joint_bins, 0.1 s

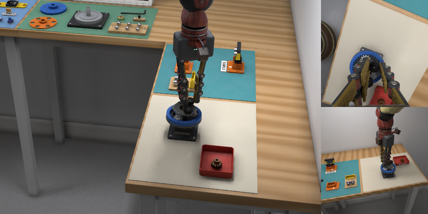R joints -20 42 30 54 0 53 -91, 729 252 103, 0 1 -100, 94 35 0, 22. Torso joints 325. Camera 754 -922 849, -7 83 -56, 99 10 2

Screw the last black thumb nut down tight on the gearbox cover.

128 128 128 128 128 128 150 31 128
